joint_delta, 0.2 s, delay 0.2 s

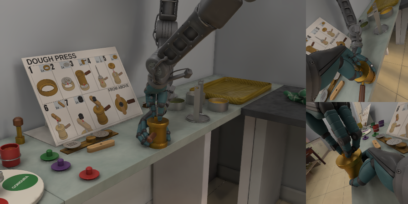R joints 1 9 -72 64 64 13 13, 225 169 781, -14 80 -58, 98 18 1, 57, tips 16 10 125, 23 79 125, 6 85 125, -10 43 56. L joints 39 62 -101 114 69 -23 -48, 224 166 865, 0 1 -100, 7 100 1, 17, tips 16 -29 124, 24 -61 125, 5 -61 124, -11 -43 56. Torso joints 557. Base. Camera 530 1165 1215, -27 -92 -28, -96 28 1

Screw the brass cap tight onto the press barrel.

R500501503502502495499485t504528496i499492499m500483497r500500500 L602392454416728244039485t501475491i498513495m500508497r500500500 B500500500
